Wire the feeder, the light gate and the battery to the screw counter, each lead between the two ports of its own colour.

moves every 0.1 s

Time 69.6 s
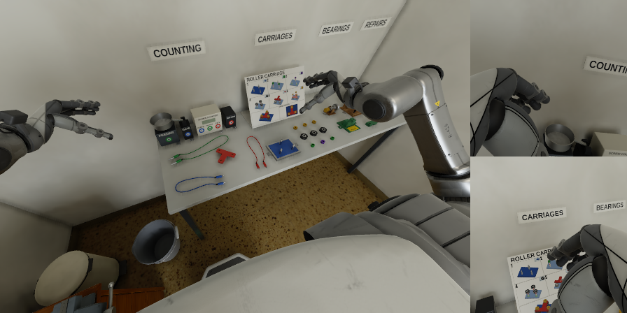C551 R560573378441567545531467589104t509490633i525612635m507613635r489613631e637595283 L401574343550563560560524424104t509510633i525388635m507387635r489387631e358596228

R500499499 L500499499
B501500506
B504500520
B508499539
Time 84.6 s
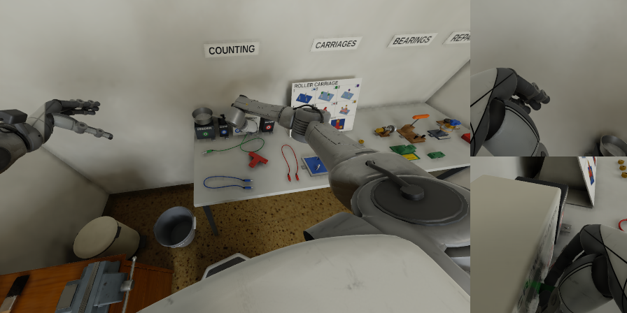C551 R516662430482588544598514512000t518539622i519561622m507548568r489546560e561585352 L401574343550563560560524424104t509510633i525388635m507387635r489387631e358596228

R501500498t503531484
Rt503531484
R501500498t503531483
Rt503531483
Rt503529485i506474483
Rt503530485
Rt502524489i504479487
R501500498t501509497i502492496
Rt500499500i501500500
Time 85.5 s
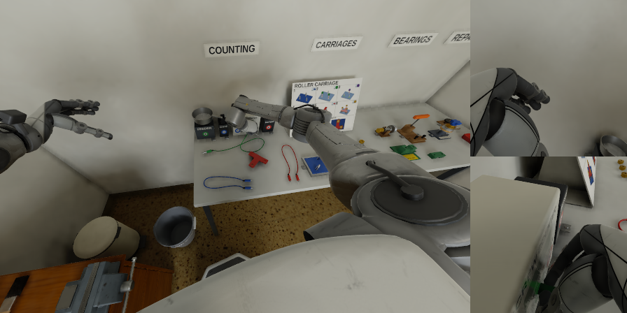C551 R517662429482588544598514512000t518538622i520561623m507548568r489546560e562585351 L402574343550563560560524424104t509510633i525388635m507387635r489387631e358596227

Ri500501500
Rt500499500
Rt500499500i499501500
R501500499t500498500i499503500
Rt499495500i498507500m500499504r500499503
Rt499494499i498508500m500499506r500498506
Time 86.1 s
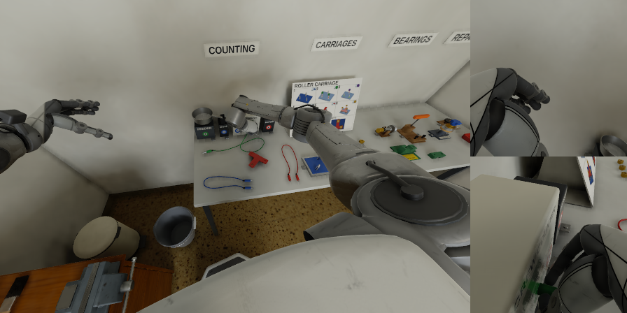C551 R517662429482588544598514512006t517534622i519565623m507548568r489546561e562585351 L402574343550563560560524424104t509510633i525388635m507387635r489387631e358596227

Rt499495500i499505501m500500506r500497507
Rt500499500m500500507r500498507
Rm500500506r500499505
Rm500499505
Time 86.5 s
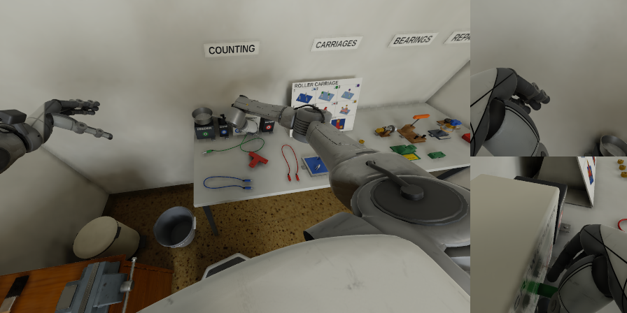C551 R517662429482588544598514512012t516531622i518571624m507547577r489543569e562585351 L402574343550563560560524424104t509510633i525388635m507387635r489387631e358596227

Rm500500502
Rm500500502r500500501
R501498498
R501491496
R501484493
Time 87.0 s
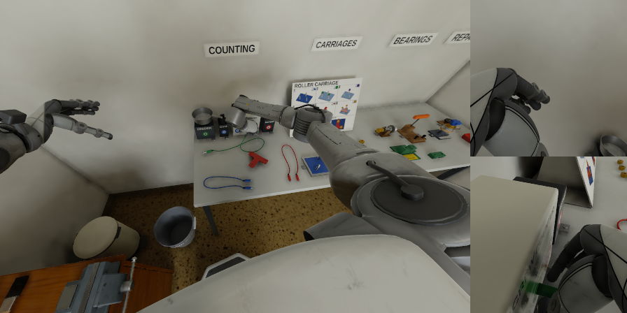C551 R517661428482588544598514512012t516531622i518571624m507547580r489543571e563585351 L402574343550563560560524424104t509510633i525388635m507387635r489387631e358596227

R500480490501498500500
R496480488501495500500
R492484488501490500500
R488490489501485500500
